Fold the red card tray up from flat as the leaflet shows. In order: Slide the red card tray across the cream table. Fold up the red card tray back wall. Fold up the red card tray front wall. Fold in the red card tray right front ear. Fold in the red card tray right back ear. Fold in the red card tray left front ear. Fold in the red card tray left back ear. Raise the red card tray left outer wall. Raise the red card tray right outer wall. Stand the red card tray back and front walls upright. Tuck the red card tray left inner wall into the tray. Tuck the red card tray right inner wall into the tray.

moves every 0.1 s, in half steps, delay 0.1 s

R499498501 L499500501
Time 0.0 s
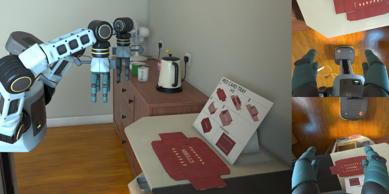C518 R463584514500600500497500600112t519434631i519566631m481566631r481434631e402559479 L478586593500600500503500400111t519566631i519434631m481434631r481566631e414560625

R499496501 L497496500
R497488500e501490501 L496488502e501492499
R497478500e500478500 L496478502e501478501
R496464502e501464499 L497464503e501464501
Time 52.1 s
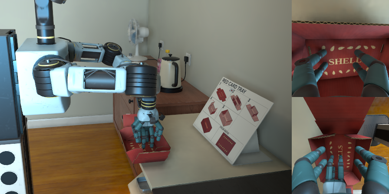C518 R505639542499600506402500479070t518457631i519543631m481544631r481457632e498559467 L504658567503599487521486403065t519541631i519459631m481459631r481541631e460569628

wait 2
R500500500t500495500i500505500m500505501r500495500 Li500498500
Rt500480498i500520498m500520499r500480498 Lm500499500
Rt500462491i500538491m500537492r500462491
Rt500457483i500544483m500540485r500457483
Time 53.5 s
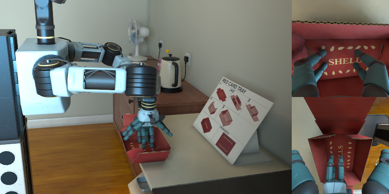C518 R507641543498600507402499478112t518405613i519594613m481593614r481407614e498560468 L504658567503599486521486403065t519541631i519459631m481459631r481541631e460569628

R519552503499500507500e502526521
R510540504498500511500
R501528501499500513500
R493516499499500510500
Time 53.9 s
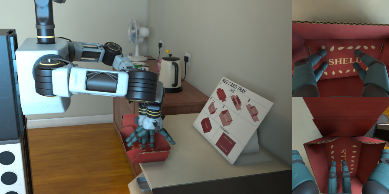C518 R509649543492600505403493478112t518405613i519594613m481593614r481407614e498565472 L504658567503599486521486403065t519541631i519459631m481459631r481541631e460569628

R484506496
R478500494499500499500
R474498495500500494500 Li500497500
R474496495
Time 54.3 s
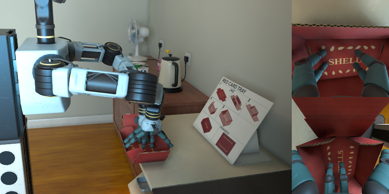C518 R506650542491599505403492478112t518405612i519594613m481593614r481407614e498565471 L504658567503599487521486403065t519541631i519459631m481459631r481541631e460569628

R474498495501500496500r500498498
R481502497501500496500t500501500
R489506498502500491500
R497510500502500489500r500498498
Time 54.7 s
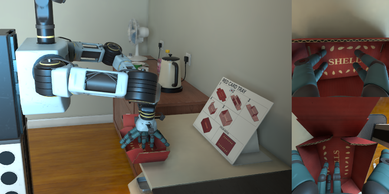C518 R502650542495600506402497478112t518407614i519594613m481593614r481406613e498564469 L504658567503599487521486403065t519541631i519459631m481459631r481541631e460569628

R499512499502500486500
R501512501r500499499
R509508502501500499500t500497497 Lm500499501
R513504504499500504500t500496496
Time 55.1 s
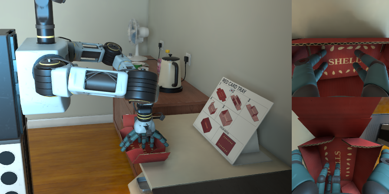C518 R503651542502600507402503478112t518409615i519594613m481593614r481406613e498564469 L504658567503599486521486403065t519541631i519459631m481459631r481541631e460569628

R517504505499500507500
R513502504t501495495
hold
Rt501495495
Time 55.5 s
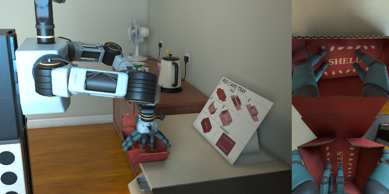C518 R505651542499600507402500478112t519407614i519595613m481594613r481406613e498564470 L504658567503599486521486403066t519541631i519459631m481459631r481541631e460569628

R501502501t500495495m500501499
Rt500495495
hold
hold
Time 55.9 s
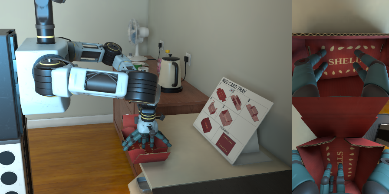C518 R505652542498600507402500478112t519405612i519595613m481594613r481406613e498565470 L504658567503599486521486403066t519541631i519459631m481459631r481541631e460569628

R501500501m500498502r500503502
R501498501t499500500m500487509r500513509
Rr500503502
R500498500t500502502i500497502m500498501r500501501
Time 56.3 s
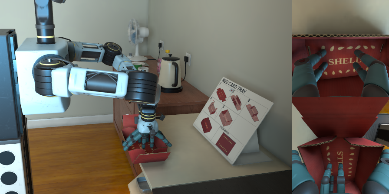C518 R505651542498600507402500478112t518405612i519594613m481589617r481412617e498564470 L504658567503599486521486403066t519541631i519459631m481459631r481541631e460569628

R500498500t500505504i500494505m500498502r500503502
Rr500503503
R500496500t500505504i500494504m500496503r500506504
R500496500t500504504i500494505m500494505r500507505
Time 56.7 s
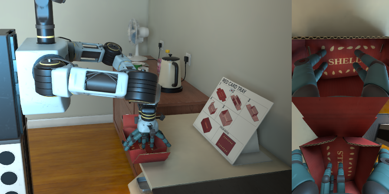C518 R505651542498600507402500478112t519410616i519590617m481588618r481412618e498564470 L504658567503599486521486403066t519541631i519459631m481459631r481541631e460569628

R500496500t500504503i500494504
Rt500503502i500495504m500495503 Lm500500501
Rr500504503
Rt500501501i500496503
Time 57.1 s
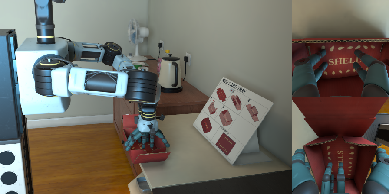C518 R505650542498600507402500478112t519414620i519585620m481584621r481416621e498564469 L504658567503599486521486403066t519541631i519459631m481459631r481541631e460569628

Rt500502501m500497502r500504502
Ri500496502m500497502 Lm500500501
Rr500504502 Lm500500501
Lm500500501
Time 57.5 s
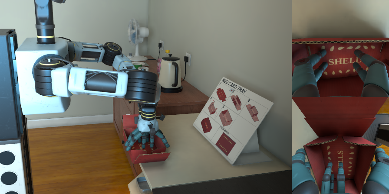C518 R505650542498600507402500478112t519416620i519584621m481583621r481418622e498564469 L504658567503599486521486403066t519541631i519459631m481459631r481541631e460569628

Lm500500501
L497508500t500495500i500504500m500505500r500495500
L497472500i500505500
L497428500t500495500r500495500
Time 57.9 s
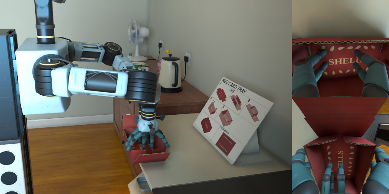C518 R506650542498600507402500478112t519416620i519583621m481583622r481418622e498564469 L504658567503599486521486403060t519537631i519461631m481461631r481538631e460569629

R497500500 L500388500t500495500i500505500m500505500r500495500
R497500500t500503502i500495503m500495503r500505503e500502503 L497378506t500496500i500505500m500505500r500495500e483438528
R509500502e502496510 L497394536494500500500
R520500505m500496502e502500515 L497418571492500500500t500490498i500516497m500516497r500484497
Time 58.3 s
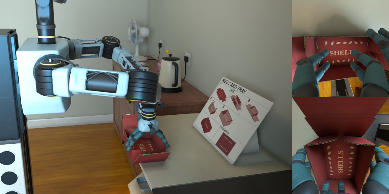C518 R506650542498600507402500478112t519418622i519582622m481581623r481419623e498563470 L504639569504599484521483404050t519533631i519466631m481466631r481533631e456559634

R529500507t500503501i500495503m500495502r500506503 L500448606490500499500t500496499i500505499m500505499r500495499
R533500508t500504502i500493504m500493503r500507503 L501472626489498498500t500501500i500499500m500499500r500502500
R533502508t500507504i500489506m500490505r500510505 L500488633489498498500t500505501
R534502507501498499500t500507504m500490505r500510505 L499492635486498498500r500505501
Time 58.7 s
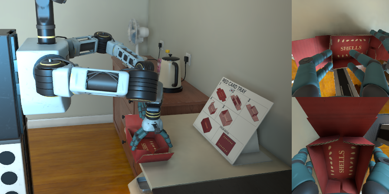C518 R511650544498600507402500478112t519422624i519579623m481578624r481424625e498564472 L504632589506597477522476405044t519531630i519470631m481470631r481530630e443558648

R534502507t500506503i500490505m500490505 L497496633487500496500
R533504506i500491504m500491504r500508504 L495502633487500496500e430510539
R533504506t500504502i500490505m500490505r500509504 L489512631489500498500
R531504504499498499500t500504502i500489505m500489505r500510504 L483524623489498498500
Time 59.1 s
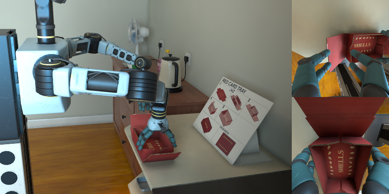C518 R517649545498600507403500477112t519426626i519576625m481575625r481427627e498565474 L504632613508595469521468408047t519532631i519468631m481469631r481532631e430560656

R523504505t500505502i500487505m500487505r500512504 L483546590490500499500
R513504501t500506502i500486505m500486505r500513505 L488566554493500499500
L495578517
L500576497
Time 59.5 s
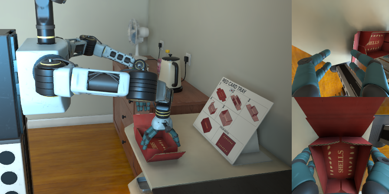C518 R520649546498600506403500476112t519427626i519575625m481574626r481427627e498565475 L501642625508593463521462410047t519532631i519468631m481469631r481532631e426565657

L501552490
hold
hold
hold
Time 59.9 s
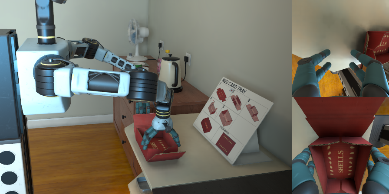C518 R520649546498600507403500476112t519426626i519575625m481574626r481427627e498565475 L502649624508593463521463410047t519532631i519468631m481469631r481532631e427567656

hold
hold
L498498496
hold
L498498496
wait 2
L502488477
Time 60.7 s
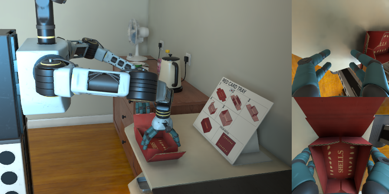C518 R520649546498600507403500476112t519426626i519575625m481574626r481427626e498565475 L501649624509593464521463410047t519532631i519468631m481469631r481532631e427567656

L505480459
L509472443500498500500
L510472442e521484492
L510472442
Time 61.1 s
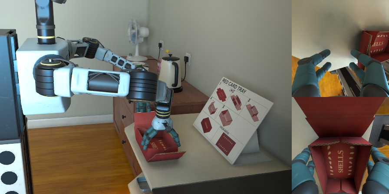C518 R520649546498600507403500476112t519426626i519574625m481574626r481427626e498565475 L503645617509593464522463410047t519532631i519468631m481469631r481532631e429566656

L510476442
L511480437
L511484437
L513488436
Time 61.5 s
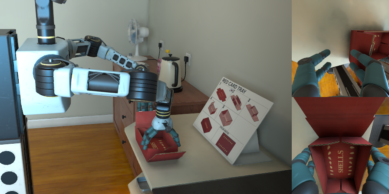C518 R520649546498600507403500476112t519426626i519574625m481574626r481427626e498565475 L505641607509593464522463410047t519532631i519468631m481469631r481532631e434564654

L514492437
L513496439t500500501
L513500441
L510506447
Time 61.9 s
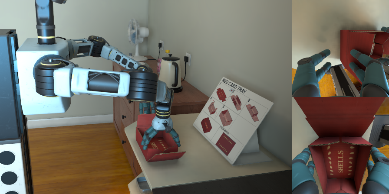C518 R520649546498600506403500477112t519426626i519574625m481574626r481427626e498565475 L507640596509593464522463410046t519531631i519468631m481469631r481531631e439564650

L509510454
L507510469t500504500r500503500
Lt500505500r500503500
hold
